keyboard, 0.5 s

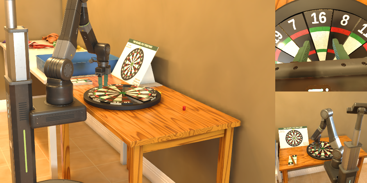R -198 638 2343, 0 100 0, 43 0 90, 54. Base. Camera 700, 1 28 96, 100 -2 0

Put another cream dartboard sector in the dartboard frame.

> a61 r11 w77 q14
